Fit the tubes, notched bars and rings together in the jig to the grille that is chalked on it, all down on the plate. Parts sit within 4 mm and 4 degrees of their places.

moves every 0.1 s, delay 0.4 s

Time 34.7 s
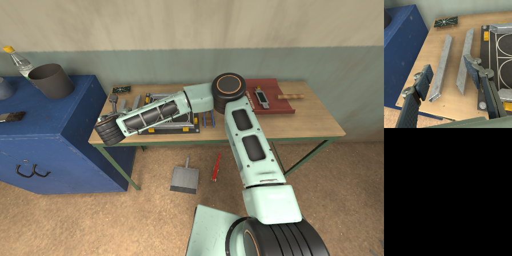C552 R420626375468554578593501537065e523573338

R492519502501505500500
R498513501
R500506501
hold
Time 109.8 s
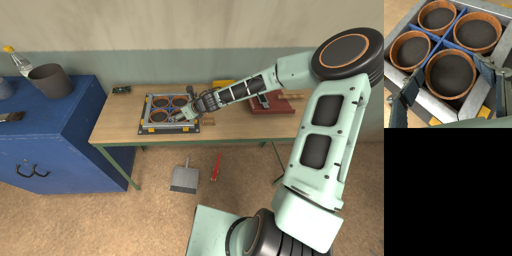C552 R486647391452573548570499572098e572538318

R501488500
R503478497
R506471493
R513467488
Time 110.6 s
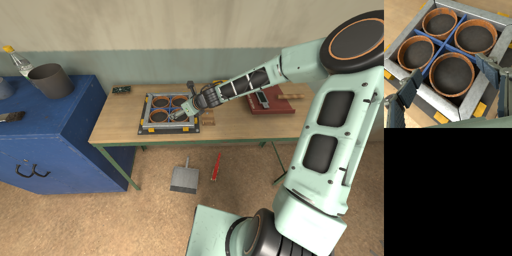C552 R487638390452573548570499572105e569529312

R510484490
R505490494
hold
hold
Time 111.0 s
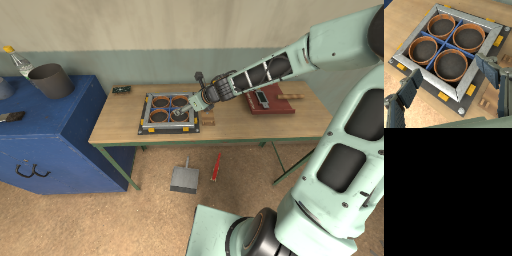C552 R496624382452573549570499571105e566514296

hold
R500500500
hold
hold
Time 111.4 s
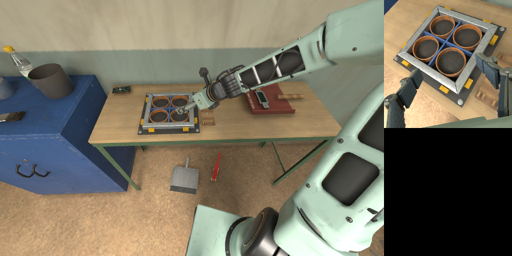C552 R498619379452573548570499571105e563509289

hold
hold
hold
hold
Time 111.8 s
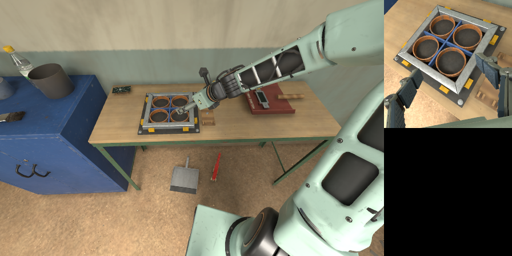C552 R498620379452573548570499572105e563509289

hold
hold
hold
hold
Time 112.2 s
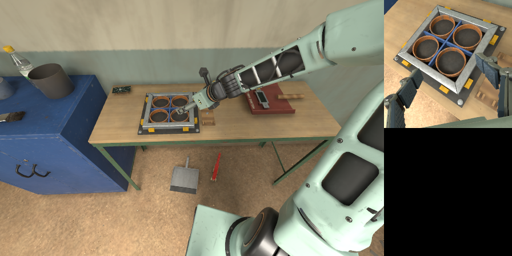C552 R498620379452573548570499572105e563509289

done
